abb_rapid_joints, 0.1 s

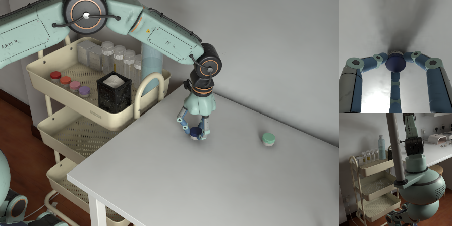R joints 45 54 61 9 57 15, 429 -462 24, 0 1 -100, 44 -90 -1, 34, tips 0 -25 146, 22 12 147, -22 12 146. Torso joints 195. Base. Camera -433 -831 821, 69 37 -62, 52 -85 6
MoveAbsJ [45.1,54.3,61.4,9.1,57.4,14.5], vmax, fine, tool0;
g_MoveTo 34.0;
Set_thumb [0.0,-24.6,146.0];
Set_index [22.1,12.2,146.5];
Set_middle [-22.0,12.2,145.8];
Set_torso [194.9];
Set_base [0.0,0.0,0.0];

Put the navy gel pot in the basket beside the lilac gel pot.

g_MoveTo 19.4;
Set_thumb [0.0,-19.5,144.1];
Set_index [13.4,7.5,143.0];
Set_middle [-13.8,8.8,143.0];
